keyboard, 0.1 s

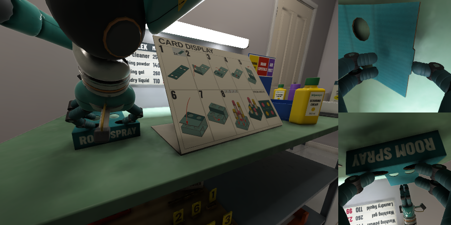R -150 78 274, -40 61 69, -90 -11 -42, 58, tips 0 -38 137, 12 37 138, -12 38 138. L -308 66 528, 4 100 -7, -53 8 84, 46, tips 0 32 129, 12 -31 131, -12 -31 131. Base. Head 17 11. Camera 134, 0 20 98, 100 0 0

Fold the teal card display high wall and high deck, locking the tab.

R> z5 index 0 1 1 L> d3 r7 s5 x16
